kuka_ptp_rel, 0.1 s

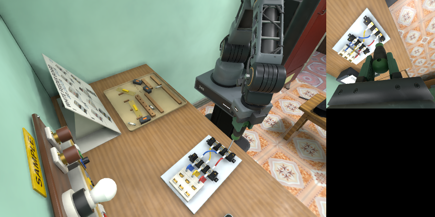R joints -43 16 105 1 61 156, 364 294 1023, -4 -1 -100, -92 39 3, 31. Torso joints 498. Base. Camera 796 447 1484, -41 -56 -72, -81 58 0

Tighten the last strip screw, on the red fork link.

PTP_REL {A1 -0.25, A2 0.07, A3 -0.19, A4 -0.52, A5 0.30, A6 -11.64}
GRIP(21.7)
